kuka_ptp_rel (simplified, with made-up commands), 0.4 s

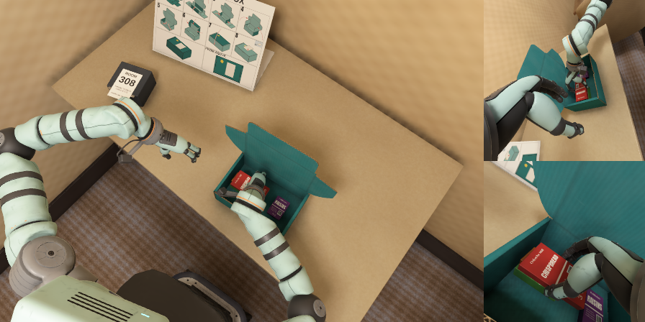R joints 56 18 -53 90 46 -89 99, 533 41 59, 0 24 -97, 100 0 0, 51, tips 13 5 104, 18 67 105, 4 68 105. L joints 55 76 -32 120 120 -79 16, 440 202 259, 0 0 -100, -49 87 0, 53, tips 12 -6 105, 18 -72 106, 3 -73 106. Torso joints 242. Base. Camera 235 -139 1144, 30 21 -93, 56 -83 -1

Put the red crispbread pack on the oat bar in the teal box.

R: PTP_REL {A1 -0.01, A2 0.01, A3 0.01, A4 0.05, A5 0.00, A6 -0.04, A7 0.02}
R: GRIP(64.1)
R: SET_thumb({thumb_x -0.9, thumb_y -17.7, thumb_z 0.4})
R: SET_index({index_x 0.4, index_y 15.9, index_z 0.6})
R: SET_middle({middle_x 0.6, middle_y 12.3, middle_z 0.3})
L: GRIP(53.6)
